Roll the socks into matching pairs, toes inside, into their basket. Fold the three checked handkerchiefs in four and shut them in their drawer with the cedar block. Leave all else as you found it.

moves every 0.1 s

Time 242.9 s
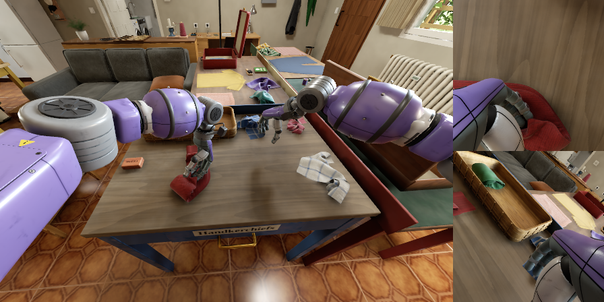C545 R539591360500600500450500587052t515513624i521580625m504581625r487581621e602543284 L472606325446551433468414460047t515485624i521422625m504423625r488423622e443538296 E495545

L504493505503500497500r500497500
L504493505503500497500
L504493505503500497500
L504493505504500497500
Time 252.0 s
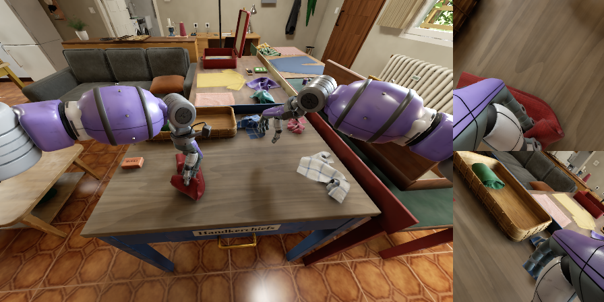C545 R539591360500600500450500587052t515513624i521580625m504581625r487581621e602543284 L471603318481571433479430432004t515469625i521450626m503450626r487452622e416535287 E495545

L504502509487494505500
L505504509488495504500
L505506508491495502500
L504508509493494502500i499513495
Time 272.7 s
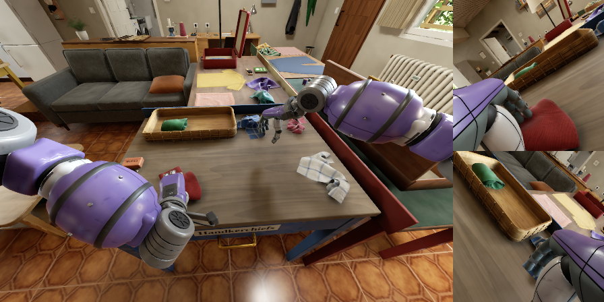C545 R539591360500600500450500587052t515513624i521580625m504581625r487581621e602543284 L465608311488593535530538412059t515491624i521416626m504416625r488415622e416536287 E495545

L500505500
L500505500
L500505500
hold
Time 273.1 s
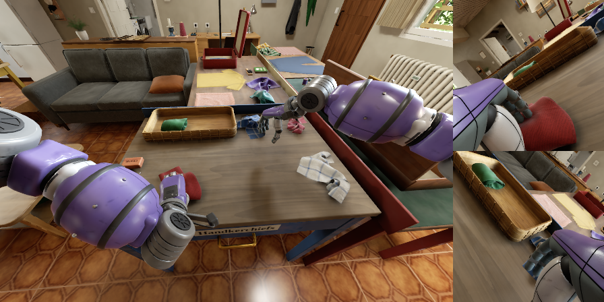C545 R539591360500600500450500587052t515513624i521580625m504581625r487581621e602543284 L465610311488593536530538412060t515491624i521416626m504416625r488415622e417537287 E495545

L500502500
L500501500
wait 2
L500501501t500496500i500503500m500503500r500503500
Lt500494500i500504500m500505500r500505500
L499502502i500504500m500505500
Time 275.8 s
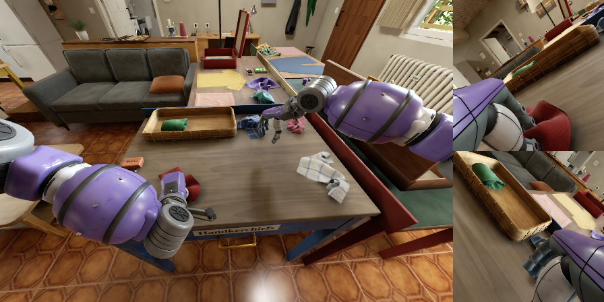C545 R539591360500600500450500587052t515513624i521580625m504581625r487581621e602543284 L464612315488592536530538412009t515471626i522448626m504445627r488449622e413540285 E495545

Lt501483495i499511496m500505497r500505500
Lt502476493i498514495m501506497
Lt502475492i498514494m501506497
hold
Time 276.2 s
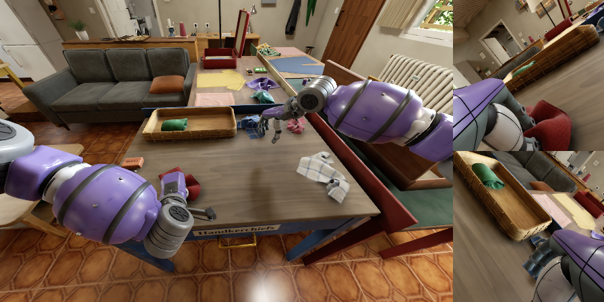C545 R539591360500600500450500587052t515513624i521580625m504581625r487581621e602543284 L464612315488593536530538412005t515468626i521448626m504446625r487452622e413540285 E495545

L499502500498499499500
L499498500492498497500
L498493501487498495500
L498490501484497494500e486479492
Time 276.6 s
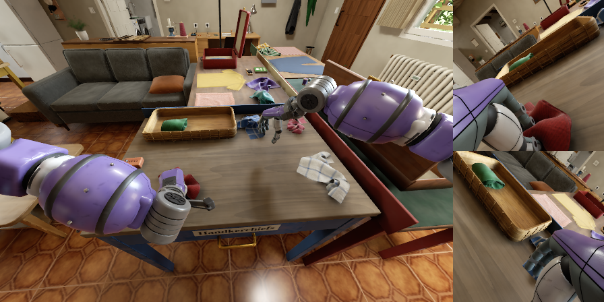C545 R539591360500600500450500587052t515513624i521580625m504581625r487581621e602543284 L464610314491596526533528410005t515467625i521448626m504447625r487452622e410537283 E495545

L499489501484497494500e489478493
L500488502484497494500
L499488502484497494500
L498490503484497493500
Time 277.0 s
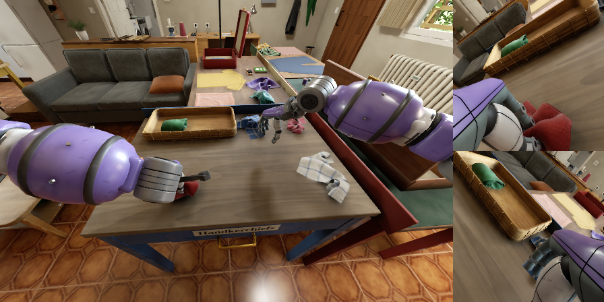C545 R539591360500600500450500587052t515513624i521580625m504581625r487581621e602543284 L464605314500600499539499408005t515467625i521448626m504447625r487452622e405528280 E495545

L497492503485496493500
L497492503486496493500
L497492503486496493500
L497493504486496493500
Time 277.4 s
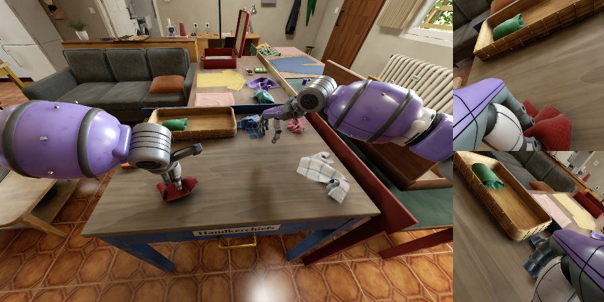C545 R539591360500600500450500587052t515513624i521580625m504581625r487581621e602543284 L463602314510598480543478412005t515468625i521448626m504447625r487452622e401526277 E495545

L497493504485496493500e497494497
L497493503485496492500e499494498
L497494503486496492500e498499498
L496497506488496493500
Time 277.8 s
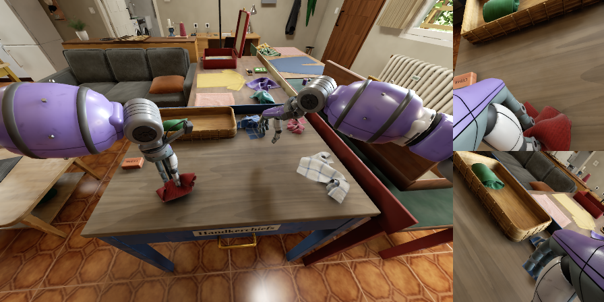C545 R539591360500600500450500587052t515513624i521580625m504581625r487581621e602543284 L462599315523589461544455422005t515468625i521449626m504447625r487452622e400524276 E495545

L494501508489496493500
L493501509489496493500
L493502508489496493500
L494502508490496493500
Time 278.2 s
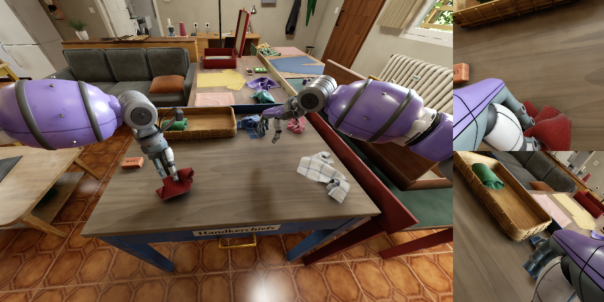C545 R539591360500600500450500587052t515513624i521580625m504581625r487581621e602543284 L460599319536577447542436436005t515468625i521449626m504447625r487452622e400527276 E495545

L494503508490496493500
L494502509490496493500
L493503508490496494500
L493506508492497495500
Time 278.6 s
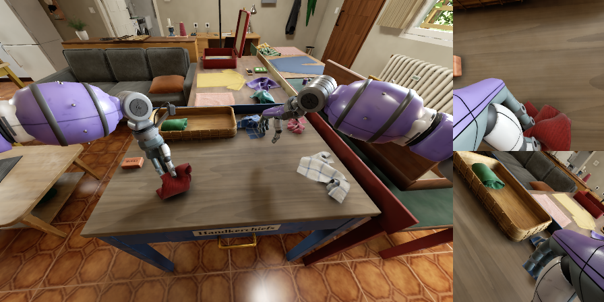C545 R539591360500600500450500587052t515513624i521580625m504581625r487581621e602543284 L458599322545566440539424447004t515468625i521449626m504447625r487452622e402531278 E495545

L492508509494497496500
L492509509495497496500
L493509509496497496500
L493510509496497496500
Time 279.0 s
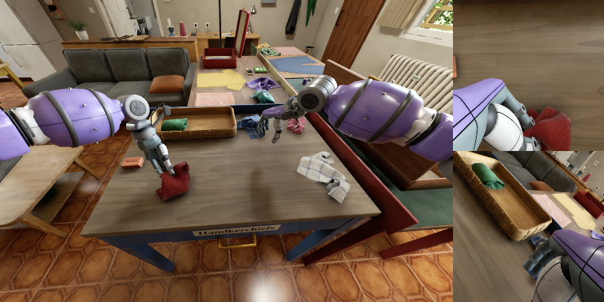C545 R539591360500600500450500587052t515513624i521580625m504581625r487581621e602543284 L454603326553556437536417456004t515468625i521449626m504447625r487452622e405535280 E495545

L493508509496497497500
L496505505
hold
hold
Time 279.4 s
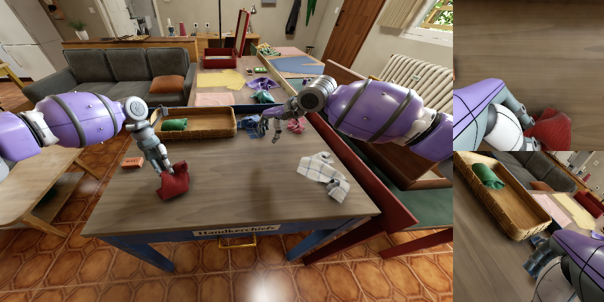C545 R539591360500600500450500587052t515513624i521580625m504581625r487581621e602543284 L453605328555554436535416459004t515468625i521449626m504447625r488452622e407538281 E495545

hold
L498502499
L496505498501500501500
L495506498502500502500
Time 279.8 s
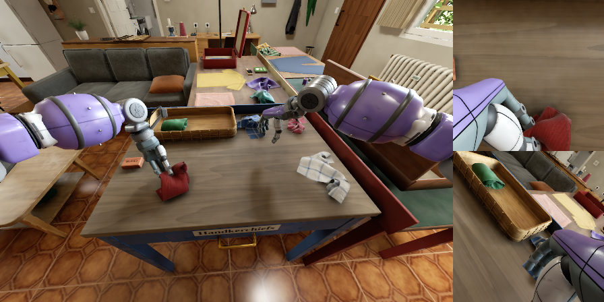C545 R539591360500600500450500587052t515513624i521580625m504581625r487581621e602543283 L452606327555555437536416458004t515468625i521449626m504447625r488452622e406538280 E495545

L496505498
L498503498
hold
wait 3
L500499501t502479493i499512495m500503499r500499500
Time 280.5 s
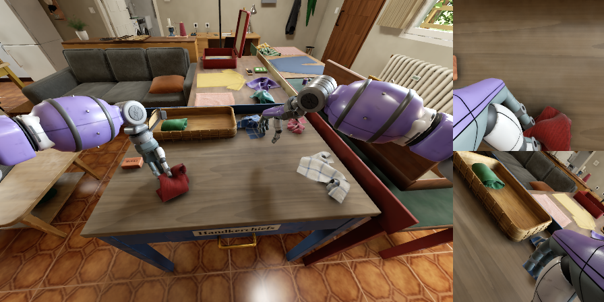C545 R539591360500600500450500587052t515513624i521580625m504581625r487581621e602543284 L451607327554556437537417458004t515468625i521449626m504447625r488452622e405538279 E495545

L499498502t501496499i500495501m499488502r498485503
L499497502t500522501i500468503m499468503r498466503
L499497501t500537499i500459500m500458500r500458500e501495501
L499497501t500538498i499464498r501469498
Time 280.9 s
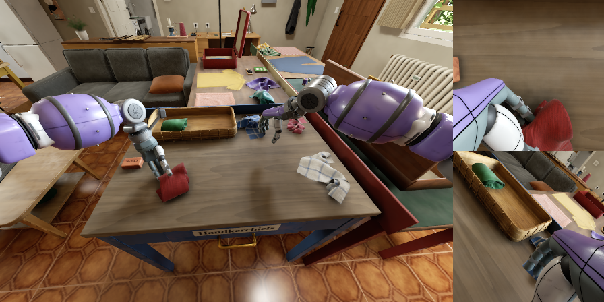C545 R539591360500600500450500587052t515513624i521580625m504581625r487581621e602543284 L451606327554556437536417458062t515492626i522416628m504413627r486416625e405538280 E495545

L498498502t500522497i499478496m500482497r502484498
L498499502t500507499m500490499r501489498
L498498502m500491499
L496496503502500502500i500494499m500492499
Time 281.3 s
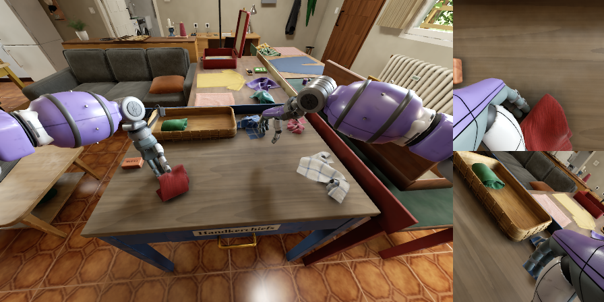C545 R539591360500600500450500587052t515513624i521580625m504581625r487581621e602543284 L450605328554556437537417457087t515505624i521403625m504402625r487402622e406537280 E495545

L495494505503500503500m500493499
L495492505503500503500i500499500m500499500
L496491505503500503500m500502501
L495491506504500503500i500502501m500504501
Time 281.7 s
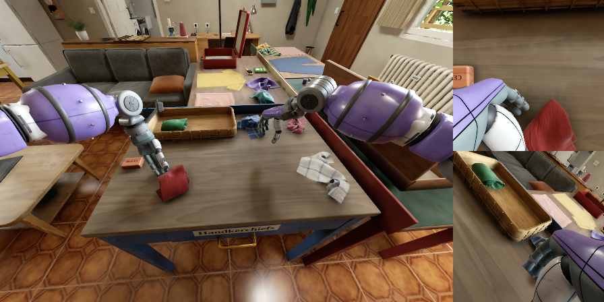C545 R539591360500600500450500587052t515513624i521580625m504581625r487581621e602543284 L448602331551562440541422453090t515505625i521400625m504400625r487401622e405534280 E495545

L495491505504500503500i500501500
L499491502507500505500m500501500
L501490499510500509500
L502489497512500510500
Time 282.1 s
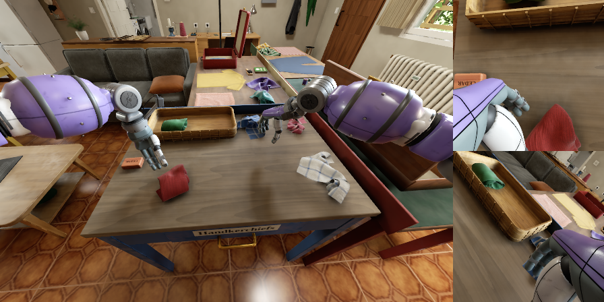C545 R539591360500600500450500587052t515513624i521580625m504581625r487581621e602543284 L447598332544574449548432444088t515505625i521401625m504401626r487401622e402530278 E495545

L503489497512500510500
L503489497511500510500
L503490497511500510500e496483494
L504493495511501509500
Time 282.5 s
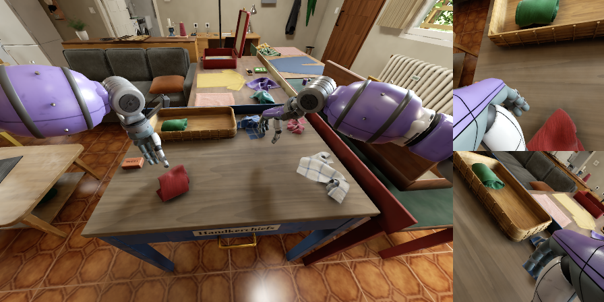C545 R539591361500600500450500587052t515513624i521580625m504581625r487581621e602544284 L448594331532587463557451434088t515505625i521401625m504401626r487401622e399524275 E495545

L506495493511503509500
L507497491512504509500
L507497491512504509500
L506498491511503509500
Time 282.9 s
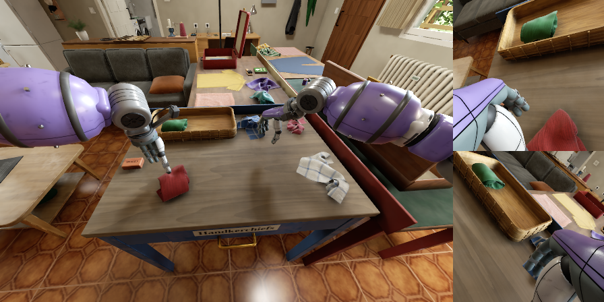C545 R539592361500600500450500587052t515513624i521580625m504581625r487581621e601544284 L450594328518596478558472424088t515505625i521401625m504401626r487401622e398521273 E495545

L507498492511503509500
L507497492512504509500
L506498491511504509500
L507498491511504508500e507495505
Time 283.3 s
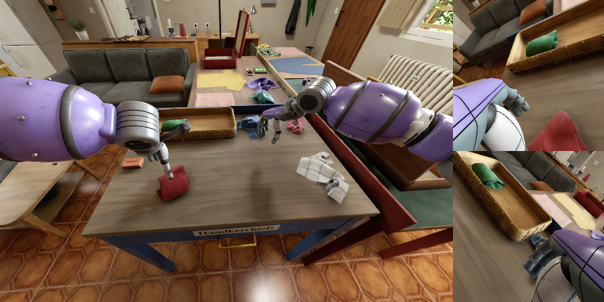C545 R539592361500600500450500587052t515513624i521580625m504581625r487581621e601543284 L452592325504600495556494418088t515505625i521401625m504401626r487401622e400519274 E495545

L507498492511503508500
L504498496507502505500
hold
hold
hold
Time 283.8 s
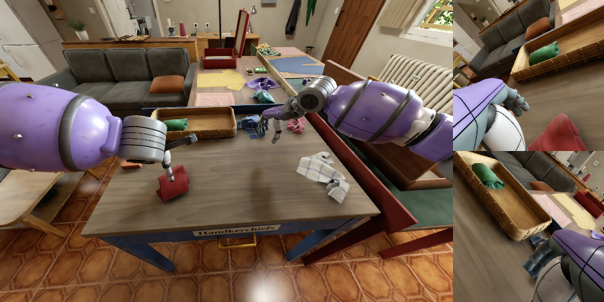C545 R539591360500600500450500587052t515513624i521580625m504581625r487581621e602543284 L454591323498600504554504416088t515505625i521401625m504401626r487401622e402518276 E495545

hold
L500506498t500506499i500495500m500494500r500494500
L499512497500501500500t500508499i500494500m500492500r500493500
L499514498500502500500i500494499r500494500
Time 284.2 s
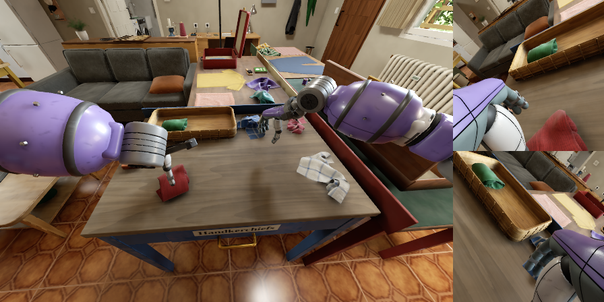C545 R539591360500600500450500587052t515513624i521580625m504581625r487581621e602543284 L453595323498600504553504415096t515511623i521396625m504395626r487395622e402519276 E495545

L500514498500502500500
L500514498500502500500
L500514498500502500500
L499514497500502500500
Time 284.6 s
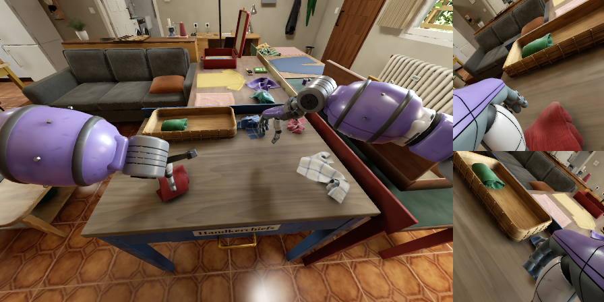C545 R539591360500600500450500587052t515513624i521580625m504581625r487581621e602543284 L453601322498600503551504414096t515512623i521394624m504393626r487394622e401523276 E495545

L499514497e500506501
L500512499e503503503
L501510500
L500509500
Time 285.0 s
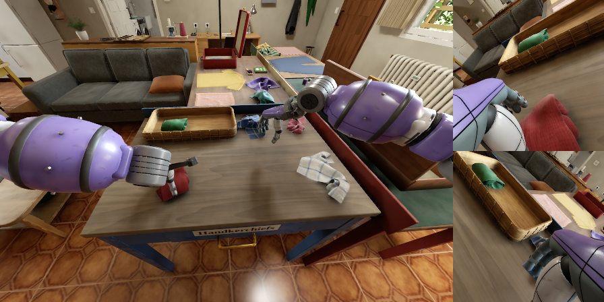C545 R539591360500600500450500587052t515513624i521580625m504581625r487581621e602543284 L453606321498600503550504414096t515512623i521394624m504393626r487394622e402525277 E495545

L499510500
L500509500
L500510500
L500509500
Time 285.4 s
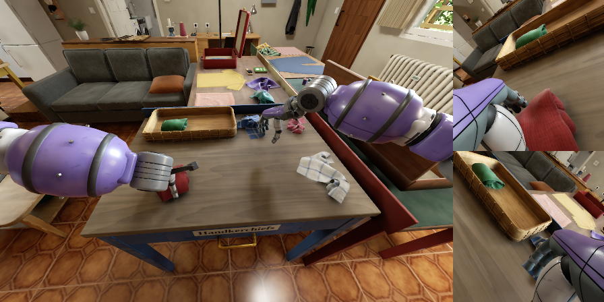C545 R539591360500600500450500587052t515513624i521580625m504581625r487581621e602543284 L453610321498600503550504414096t515512623i521394624m504393626r487394622e402528278 E495545

L500509500
L500510500
L500509500
L500505500
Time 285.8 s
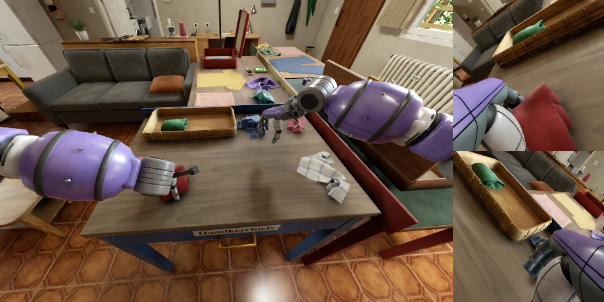C545 R539591360500600500450500587052t515513624i521580625m504581625r487581621e602543284 L453613321498600503550504414096t515512623i521394624m504393626r487394622e403530278 E495545

hold
L500500500
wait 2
Lt500498501i500503501m500503500r500502500
Lt500492502i500508502m500509500r500508500
Lt500489501i500511501m500512500r500511500
Lt500487501i500513500m500511500r500511500
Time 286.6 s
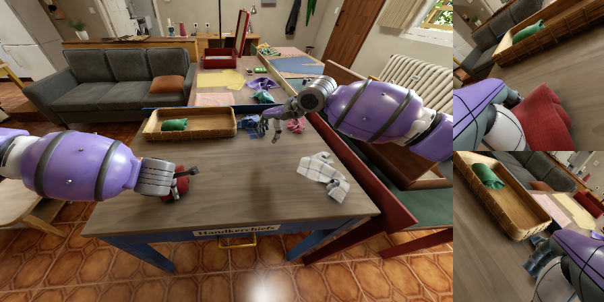C545 R539591360500600500450500587052t515513624i521580625m504581625r487581621e602543284 L453614321498600503550504414094t515508624i521399626m504399626r487399622e403531278 E495545

Lt500490500i500510500m500511500r500511500
Li500511500m500512500r500511500
Li500512500m500512500r500511500
L500501500t500499498i500511500m500512500r500511500
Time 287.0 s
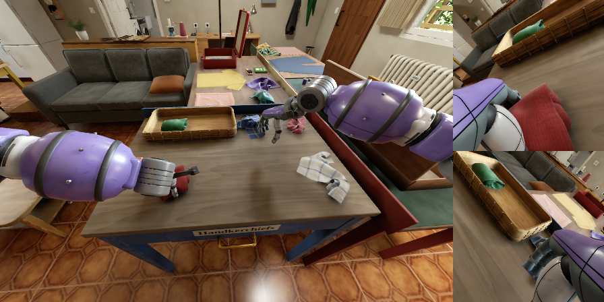C545 R539591360500600500450500587052t515513624i521580625m504581625r487581621e602543284 L453614321498600503550504414067t515496626i521414626m504414626r487413622e403531278 E495545

L501501499501500501500t500493500i500511500m500512500r500512500
Lt500489500i500512500m500512500r500512500
L500500500t500489500i500513500m500512500r500512500
Lt500490500i500506500m500506500r500506500
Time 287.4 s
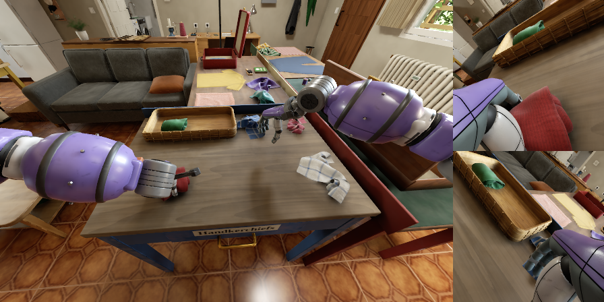C545 R539591360500600500450500587052t515513624i521580625m504581625r487581621e602543284 L453614321497600504550505414042t515488625i521430626m504430626r487429622e403531279 E495545

Lt500489500i500505500m500505500r500506500
Lt500488500
Lt500491500m500501500
Lt501495499i500506499m500504499r500507500
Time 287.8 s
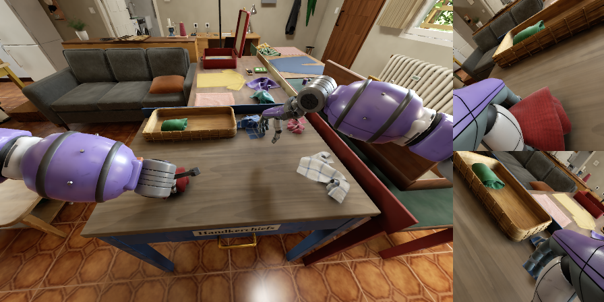C545 R539591360500600500450500587052t515513624i521580625m504581625r487581621e602543284 L453614321497600504550505414028t515478625i521434626m504435626r487434622e403531279 E495545

L500500499501500500500t501492498i500510498m500507499r500510500
Lt501489497i500511497m500508498
hold
L500501500t500495499i500505499r500503499
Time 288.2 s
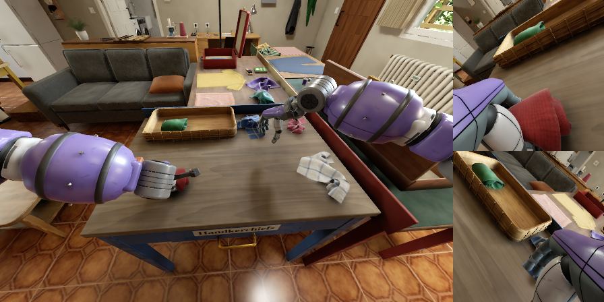C545 R539591360500600500450500587052t515513624i521580625m504581625r487581621e602543284 L453614321497600505550506414012t515469623i521443624m504442624r487445622e403531279 E495545

Lt500499500i500502500m500501500
Lt500501500r500502500
Li500502500m500501501r500502500
L500500500501500501500r500502500
Lt500500501i500501500
hold
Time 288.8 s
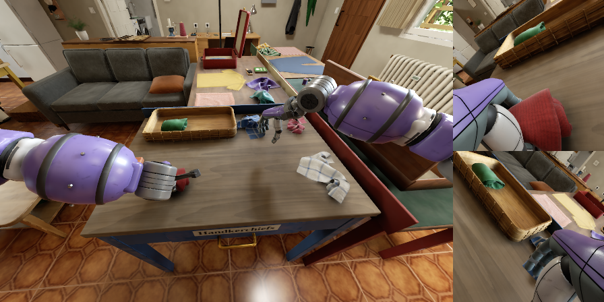C545 R539591360500600500450500587052t515513624i521580625m504581625r487581621e602543284 L453614321496600506550507414015t515473624i521443625m504443625r487447622e404531279 E495545

Li500501500r500502500
L501501500i500502500m500501500
hold
Lr500502500
Lt500498500i500503500m500501500
hold
Lm500501500
Lt501497500m500502500r500501500
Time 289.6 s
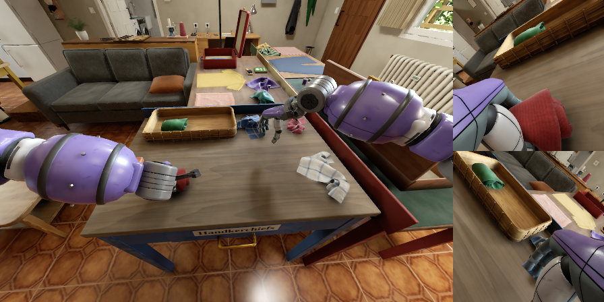C545 R539591360500600500450500587052t515513624i521580625m504581625r487581621e602543284 L453614321496600506550507414013t514472625i521444626m504445625r487450622e404531279 E495545

Li500503499r500502500
L500500500m500502500
L500496500i500504499e499493500
L500492501t500496499r500502499
L500490501m500502499
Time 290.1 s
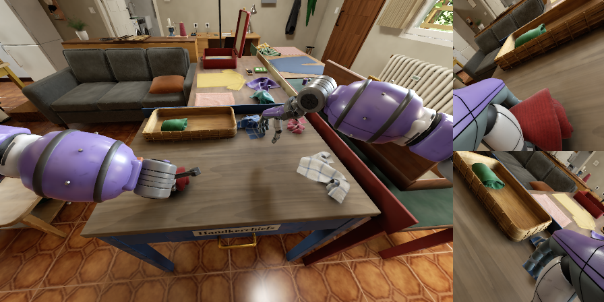C545 R539591360500600500450500587052t515513624i521580625m504581625r487581621e602543284 L453612321496600506550507414012t515472625i522445626m504446626r487451622e404529279 E495545

L500489501
L500489502
L501489504500501500500m500501500
L504486512500503500500
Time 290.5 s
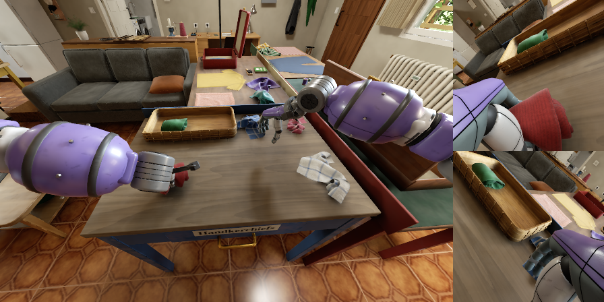C545 R539591360500600500450500587052t515513624i521580625m504581625r487581621e602543284 L454607323496600506549507413011t515472625i522445626m504446625r487452621e403527278 E495545

L507482521500505500500
L509481525500506500500e507486504
L509481525500506500500e507485504
L509481525500506500500
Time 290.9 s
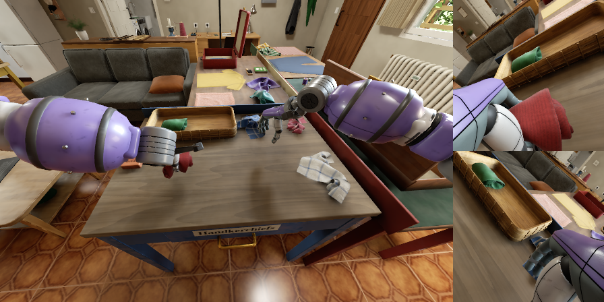C545 R539591360500600500450500587052t515513624i521580625m504581625r487581621e602543283 L457598333497600506541507409011t515472625i522445626m504446626r487452621e406521280 E495545

L508481525500506500500
L508481525500506500500
L507483522501505500500
L504490513
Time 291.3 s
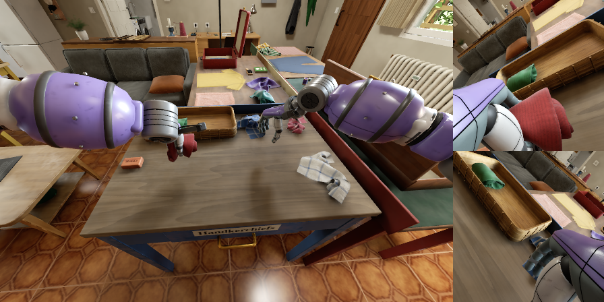C545 R539590360500600500450500587052t515513624i521580625m504581625r487581621e602543283 L460591342497600506535507406011t515472625i522445626m504446625r487452621e408518281 E495545

hold
hold
hold
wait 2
L500500500 B508500500
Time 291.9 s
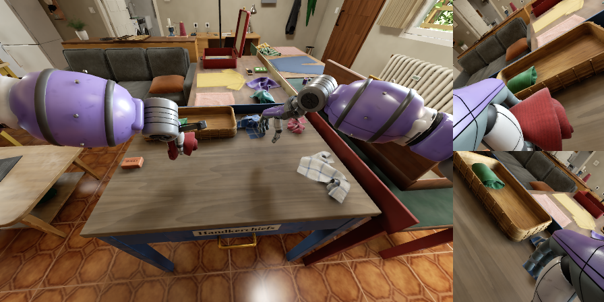C545 R539591360500600500450500587052t515513624i521580625m504581625r487581621e602543283 L461591343497600507534508406011t515472625i522445626m504446625r487452621e409518281 E495545

B522500500
B535500500
B539500499
B531500499
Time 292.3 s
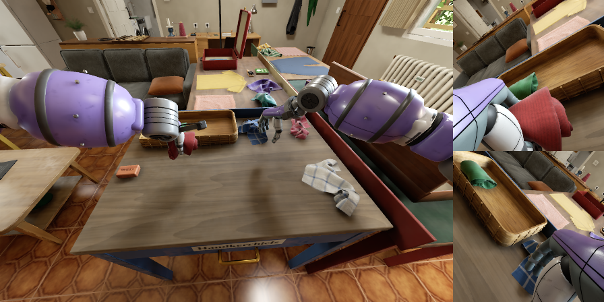C545 R539591360500600500450500587052t515513624i521580625m504581625r487581621e602543283 L461591343497600507534507406011t515472625i522445626m504446625r487452621e409518280 E495545

B516500500
L501497496500501500500
hold
hold
